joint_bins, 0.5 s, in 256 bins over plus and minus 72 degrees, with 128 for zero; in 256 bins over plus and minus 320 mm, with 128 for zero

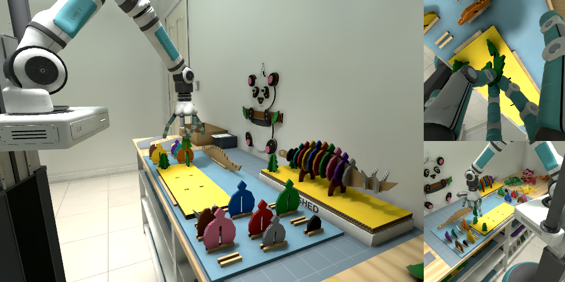R joints -41 30 109 -1 40 115, 445 329 170, 1 -1 -100, 29 -96 1, 2, tips 0 -9 145, 89 -29 145, 6 7 146, -6 7 146, -90 -29 145. Torso joints 750. Base. Camera 435 -670 371, 12 97 -22, 99 -13 -1

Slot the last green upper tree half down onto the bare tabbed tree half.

128 128 128 129 127 129 10 128 128 128 128 128 128 128 128 128 128 128 128 128 128 128 128 128 128 128
